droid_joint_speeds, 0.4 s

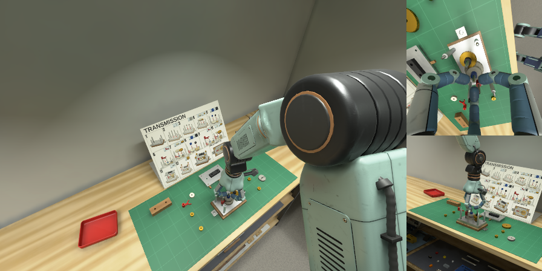R joints -7 24 116 -2 31 -150, 416 55 82, 1 0 -100, -93 37 0, 18, tips 0 -17 132, 15 8 132, -15 9 132. Torso joints 269. Base. Camera 57 201 724, 75 -8 -66, -11 -99 0

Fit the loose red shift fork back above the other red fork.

[-0.17, -0.05, -0.07, -0.03, 0.14, -0.07, 0.88, 0.000, -0.002, 0.004, 0.006, 0.005, 0.006, -0.004, 0.003, 0.006, 0.000, 0.000, 0.000, 0.000]
